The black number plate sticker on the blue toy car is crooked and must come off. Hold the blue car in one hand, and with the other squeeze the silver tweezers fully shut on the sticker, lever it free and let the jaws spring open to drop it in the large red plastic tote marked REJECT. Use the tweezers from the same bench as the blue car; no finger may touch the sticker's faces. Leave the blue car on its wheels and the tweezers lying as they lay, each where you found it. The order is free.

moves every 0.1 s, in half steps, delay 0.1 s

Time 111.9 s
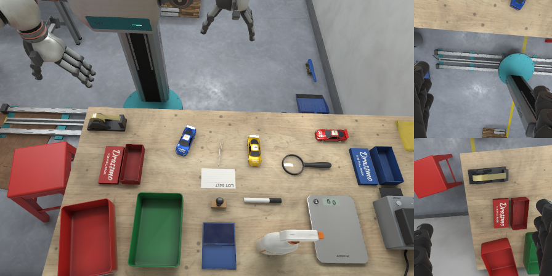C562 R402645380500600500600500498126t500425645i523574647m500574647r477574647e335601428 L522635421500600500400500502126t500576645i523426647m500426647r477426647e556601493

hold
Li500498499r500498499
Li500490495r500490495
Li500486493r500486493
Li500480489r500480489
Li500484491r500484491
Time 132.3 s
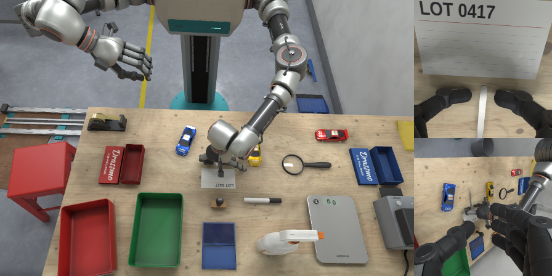C562 R459642382571571499571429499019t500481645i523518646m500518646r477518646e368642438 L518728347500600500400500504023t500521629i523397629m500481630r477397629e575655406

Lm500505500
R500500500 Lt500498500m500504500
Lt500498500m500504500
Lt500497500m500504500
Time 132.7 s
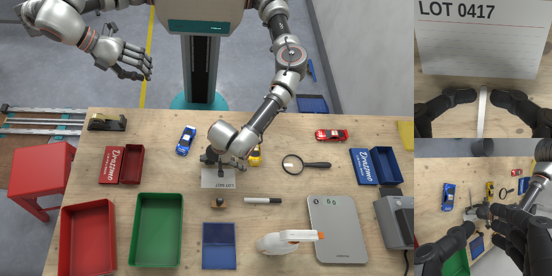C562 R459642382571571499571429499019t500481645i523518646m500518646r477518646e368642438 L518728347500600500400500504013t500517629i523397629m500486630r477397629e575655406

Lt500496500m500504500
Lm500504500
Lt500496500m500504500
Lt500496500m500504500
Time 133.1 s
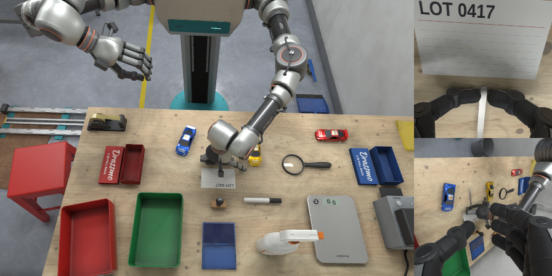C562 R459642382571571499571429499019t500481645i523518646m500518646r477518646e368642438 L518728347500600500400500504006t500514629i523397629m500490630r477397629e575655406

Lm500504500
Lt500501500m500501500
Lt500499499i500502502m500503498r500502502
Lt500497498i500506505m500506496r500506505
Lt500496497m500507495
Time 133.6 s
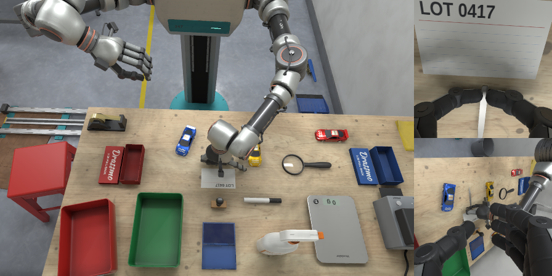C562 R459642382571571499571429499019t500481645i523518646m500518646r477518646e368642438 L518728347500600500400500504003t500513629i523397629m500492630r477397629e575655406

Li500506505m500507496r500506505
Lt500495498i500506505m500508496r500506505
Li500506505r500506505
Li500506505r500506505
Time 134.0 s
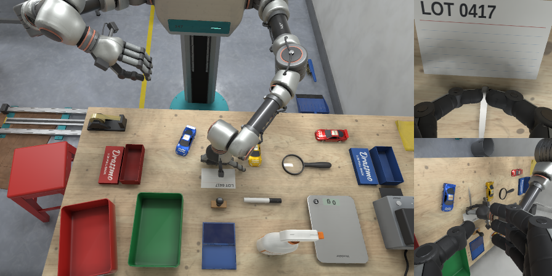C562 R459642382571571499571429499019t500481645i523518646m500518646r477518646e368642438 L518728347501600500400501504002t500512628i523401632m500492630r477401632e575655405

hold
Li500508506r500508506
hold
Li500508506r500508506
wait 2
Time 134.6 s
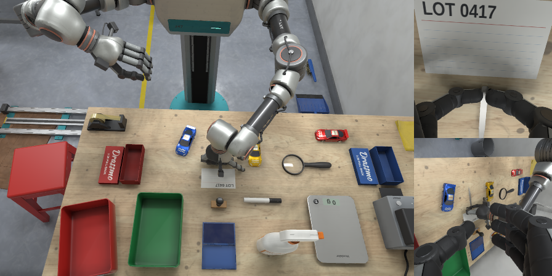C562 R459642382571571499571429499019t500481645i523518646m500518646r477518646e368642438 L518727347502600500400502504002t500512629i523404635m500492631r477404635e574655405

L498500500
L498494500
L498486500
L498476500
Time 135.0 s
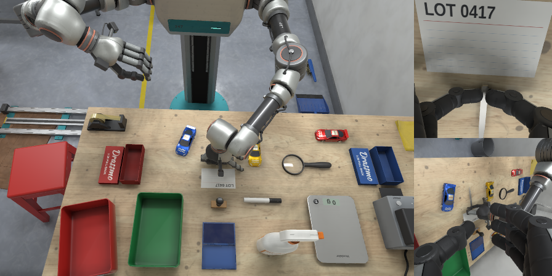C562 R459642382571571499571429499019t500481645i523518646m500518646r477518646e368642438 L518726347501600500400501504002t500512629i523409639m500492631r477409639e574654405

L497446503
R504502501 L494418509499500504500
R520520500 L485412523501500515500
R539540500 L477424538502498527500
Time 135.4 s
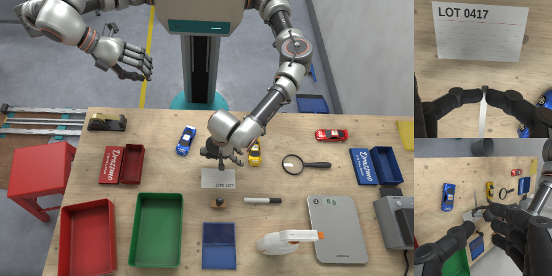C562 R460643381571571499571429499019t500481645i523518646m500518646r477518646e368642438 L516713349498600500400498504002t500512629i523411640m500492631r477411640e576648406

R549548499 L479440538501498533500
R552548497 L482452535500500535500
R548548498 L483462531502500535500
R545546500 L483466529502500535500
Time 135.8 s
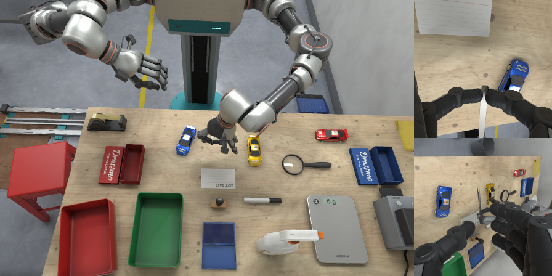C562 R470653381571571499571429499019t500481645i523518646m500518646r477518646e370646435 L511700357474597500404474503002t500512629i523411640m500492631r477411640e589645409

R547548500e516512485 L484468527502498535500
R547548500 L486470526502498535500e548520517
R547548500 L488470524502500535500
R548548498 L489472522502500535500
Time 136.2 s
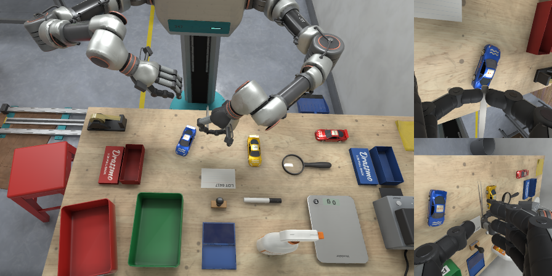C562 R481664381571571499571429499019t500481645i523518646m500518646r477518646e374650431 L507692363450586500414450502002t500512629i523411640m500492631r477411640e601650413

R548548498 L487474522502500535500
R543544499 L487476520501500533500
R525526499 L493486511502500521500
R508508500 L499496504
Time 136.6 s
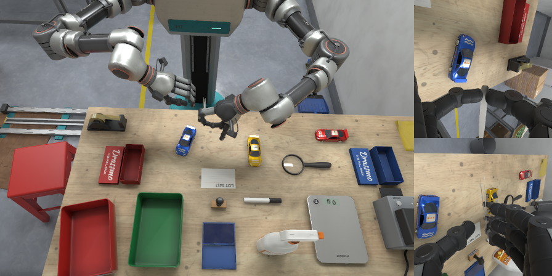C562 R491673381571571499571429499019t500481645i523518646m500518646r477518646e379654427 L504686368430572501428430501002t500512629i523411640m500492631r477411640e610657417

hold
hold
R519514498504496499500
R540526497510494500500
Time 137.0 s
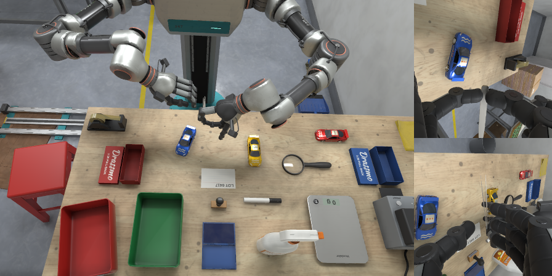C562 R491674381571571499571429499019t500481645i523518646m500518646r477518646e380655426 L504686368429571501429429501002t500512629i523411640m500492631r477411640e610658417

R544530495508494500500
R537528498504496501500
R528522502
R520518502
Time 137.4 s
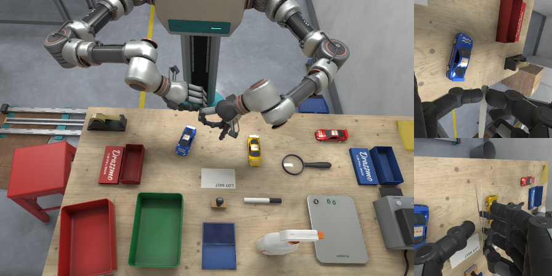C562 R500681381570571506571430498019t500481645i523518646m500518646r477518646e387658422 L504686368429571501429429501002t500512629i523411640m500492631r477411640e610658417

R516516502
R512512501 L500500500
R506506499
R502502500
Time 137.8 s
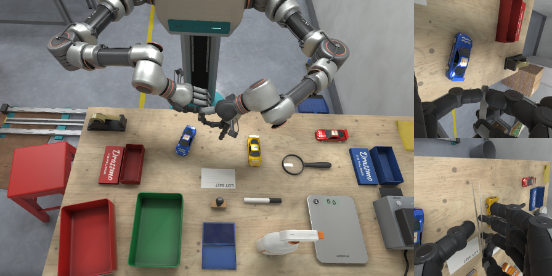C562 R504684381570571506571430498019t500481645i523518646m500518646r477518646e390660420 L504686368429571501429429501002t500512629i523411640m500492631r477411640e610658417

hold
hold
Rt500503500i500497500m500497500r500497500
R500500498502500500500t500505500i500495500m500495500r500495500
hold
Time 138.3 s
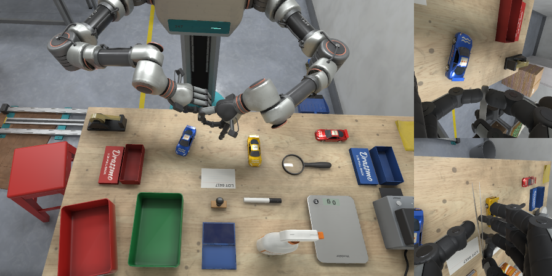C562 R504684381571571506571429498019t500481645i523517646m500517646r477517646e390660420 L504686368429571501429429501002t500512629i523411640m500492631r477411640e610658417

Rt500505500i500495500m500495500r500495500
R500500502t500505500i500495500m500495500r500495500 Lm500509494
Rt500505500i500495500m500495500r500495500
Rt500499500i500495500m500495500r500495500
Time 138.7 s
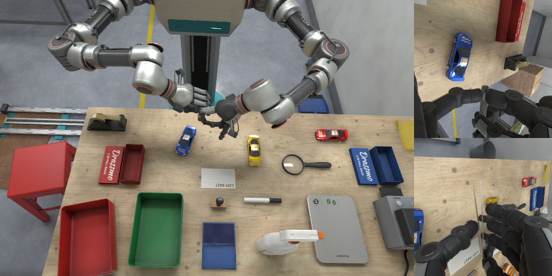C562 R504684381570571506571430497008t500486645i523512647m500512647r477512647e390660420 L504686368429571501429429501002t500512629i523411640m500492631r477411640e610658417

Rt500499500i500495500m500495500r500495500
Rt500501500i500499500m500498500r500498500
Rt500504499m500500499r500501500
hold
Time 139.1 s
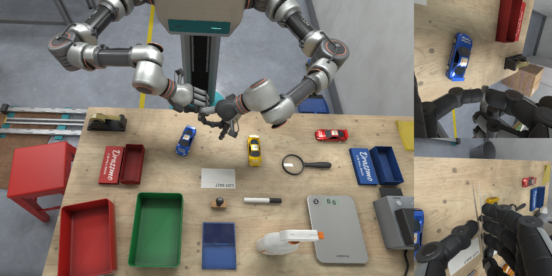C562 R504684381570571506571430497004t500485645i523508647m500507647r477507647e390660420 L504686368429571501429429501002t500512629i523411640m500492631r477411640e610658417

hold
Lt500498499m500505497
Lt500499500m500501500
Ri500499499 Lt500501500m500499500
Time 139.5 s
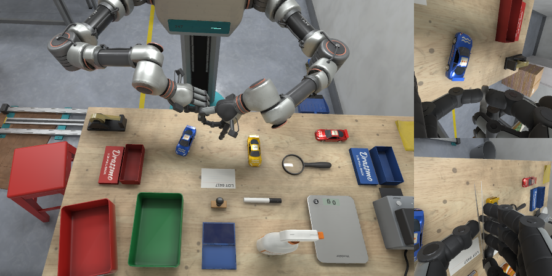C562 R504684381570571506571430497004t500487645i523509647m500508646r477508647e390660420 L504686368429571501429429501002t500512629i523411640m500492631r477411640e610658417

Lt500502500m500498500
Lt500503500m500497500
Lt500504500m500496500
Lt500506500i500495496m500493500r500494496
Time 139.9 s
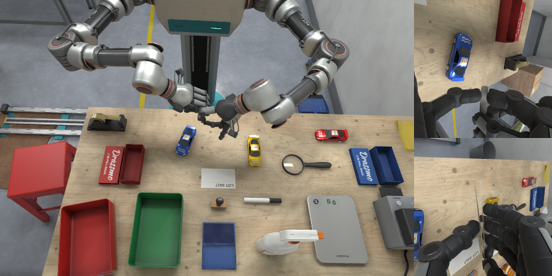C562 R504684381570571506571430497003t500488645i523509647m500509646r477509647e390660420 L504686368429571501429429501006t500514629i523411640m500490631r477411640e610658417

Lt500503500i500491493r500491493
Rm500499500
Lr500495496
Li500495496r500496497
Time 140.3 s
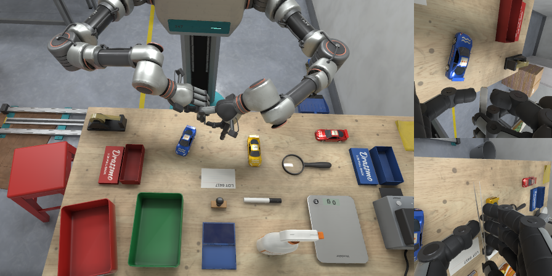C562 R504684381570571506571430497003t500488645i523509646m500509646r477509647e390660420 L504686368429571501429429501016t500517629i523406637m500484631r477406636e610658417

Lr500496497
Li500496497
Lr500496496
Li500496497r500496496
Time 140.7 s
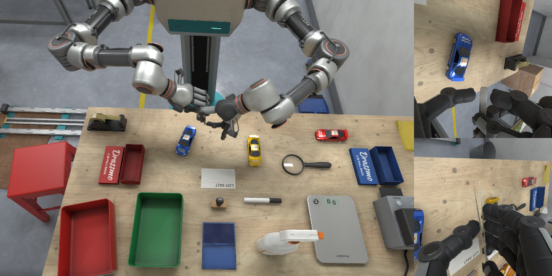C562 R504684381570571506571430497003t500488645i523509646m500509646r477509647e390660420 L504686368429571501429429501016t500517629i523404635m500484631r477402634e610658417

L504496499i500496496
L510490500i500496496r500493494
L518482500
L527472500
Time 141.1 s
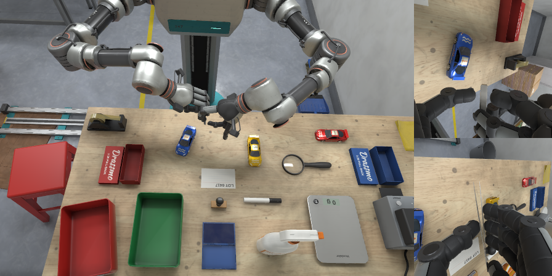C562 R504684381570571506571430497003t500488645i523509646m500509646r477509647e390660420 L506685368429571501429429501016t500517629i523402633m500484631r477401632e611658417

R486494499 L527472500500500492500i500493494r500498498
R459484499e467486517 L516478500498500479500
R437478498 L508484500499500469500i500496496
R431476499 L506484501500500465500
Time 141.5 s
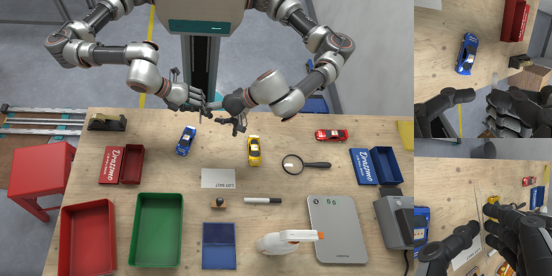C562 R498681381570571506571430497003t500488645i523509646m500509646r477509647e387659422 L511680368437578501422437501016t500517629i523398629m500484631r477397629e612653418

R433476499 L508484500500500465500
R437476498 L513486499500500465500
R439476499500500500500 L512486501500500465500
R437476498 L508484500500500465500
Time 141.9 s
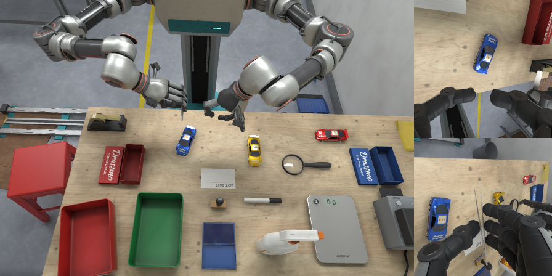C562 R483676380571571506571429497003t500488645i523509646m500509646r477509647e378657428 L514677368459591501409459501016t500517629i523398629m500484631r477397629e605641415

R434476500e467488528 L506484499500500465500
R433478499e467486528 L508486500500500465500
R435478498e472490526 L510486500500502465500
R437476498e474490525 L510488500500500465500
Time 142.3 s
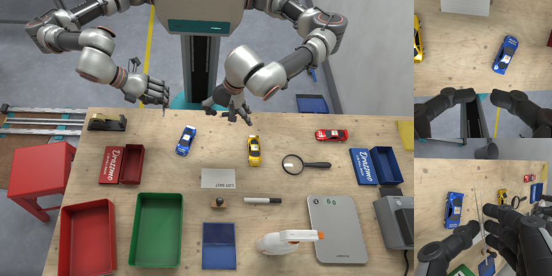C562 R468671380571570506571429497003t500488645i523509646m500509646r477509647e370655434 L516674368484599500401484502016t500517629i523398629m500484631r477397629e595630413

R451480499 L506490499500500473500
R478492499
L502500498499500496500
R504500499
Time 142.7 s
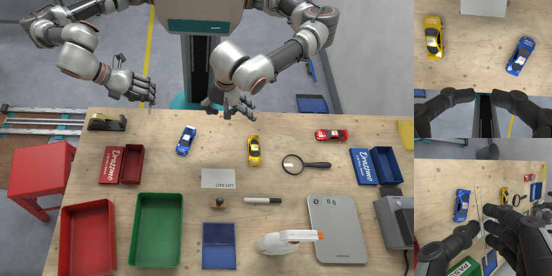C562 R460668380571570506571429497003t500488645i523509646m500509646r477509647e366654438 L517672368500600500400500502016t500517629i523398629m500484631r477397629e587625413

hold
Lt500502502i500501501m500498502r500501501
L498498502t500514512i500507506m500486511r500508506
Lt500532518i500518513m500465518r500518513
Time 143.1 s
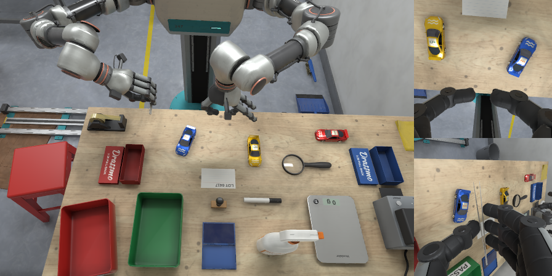C562 R460668380571571506571429497003t500488645i523509646m500509646r477509647e366654438 L518672367500600500400500502018t500518630i523398629m500483632r477398629e586624413

Lt500547515i500525515m500452514r500524515
Lt500544507i500522512m500456505r500522512
Lt500533500i500514507
Lt500519497m500487498
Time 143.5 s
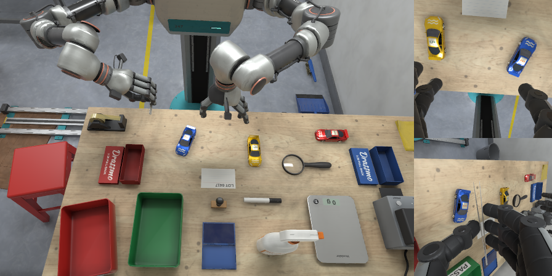C562 R460668380571571506571429497003t500488645i523509646m500509646r477509647e366654438 L518672367500600500400500502111t500562648i523422645m500434648r477422645e586624413

Lm500495499
hold
R490494498496502507500 L488510499500504500500t500496499i500506500m500506500r500507500
R472482496488506518500 L468524495500508500500t500490499i500511500m500512500r500512500
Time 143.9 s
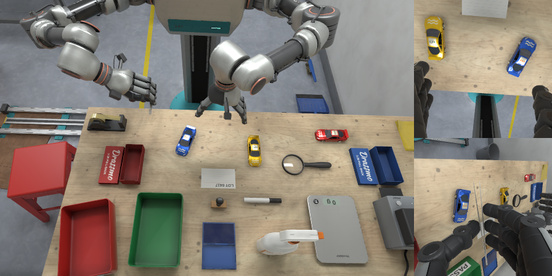C562 R460668380570571505571430497003t500488645i523509646m500509646r477509647e366654438 L518672367500600500400500502126t500575645i523426647m500426647r477426646e586624413

R458474495484510527500 L454534494500512500500t500489500i500511500r500512500
R454474496483512531500 L450538493500514500500t500490500i500511500m500510500r500512500
R456474494481510531500 L450538493500514500500t500492500i500511500m500510500r500512500
R458474495481510529500 L452538493500512500500t500494500i500511500m500511500r500512500
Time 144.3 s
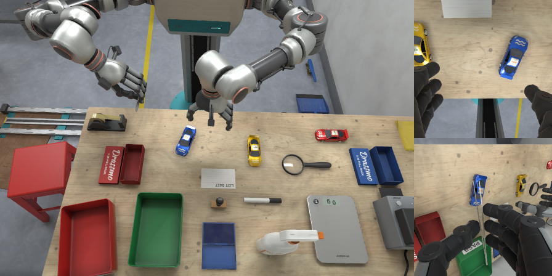C562 R451663379554584491584446499003t500488645i523509646m500509646r477509647e364648441 L508680366500600500401500512106t500563646i523440647m500440647r477441647e579628410

R458474495481512529500 L452538493500512502500t500494499i500511499m500510499r500512500
R456474494481512531500 L450538493500514502500t500494499i500511499m500510499r500512500
R456474494483510531500 L450536493498514500500t500493499i500511500m500511500r500512500
R458476495483510531500 L452538493498514500500t500492500i500506500m500511500r500505500
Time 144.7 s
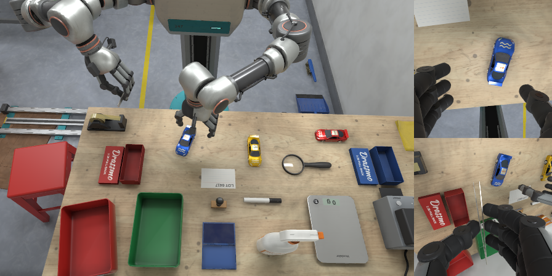C562 R441657377533591475594466498003t500488645i523509646m500509646r477509647e363642443 L497688364500600501402500522086t500556645i523453646m500452646r477455647e569633408

R458476495481510531500e500472508 L450538493500514500500t500490500i500506500m500505500r500505500
R458474495481510529500 L450538493500514502500t500490500i500505500m500505500
R458476495483512529500 L462528496498510502500t500489500
R458478495483512531500 L484512498t500498500m500503500r500503500
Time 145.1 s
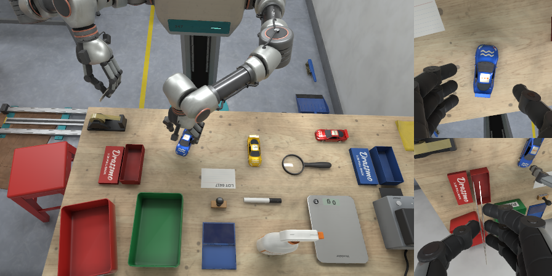C562 R430651375510591461599487494003t500488645i523509646m500509646r477509647e363636445 L486696363500600500405500532069t500547645i523460646m500460646r477461647e557638407

R468482495487508524500 L498502500t500488499i500508499m500508499r500508499
R488490497493504511500 L502500498500500500500t500497500i500501500m500501500r500499500
R498498500 Lt500491499i500504500m500503500r500503500
Lt500501500i500497500m500496500r500496500
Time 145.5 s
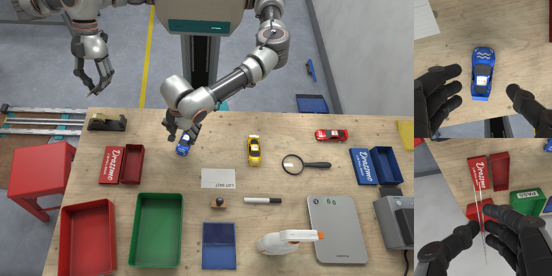C562 R425648375495588453599500489003t500488645i523509646m500509646r477509647e363634445 L485697363500600500405500533057t500539645i523465646m500465646r477465646e555639407

Li500497500m500497500
hold
L502504502
L505536513
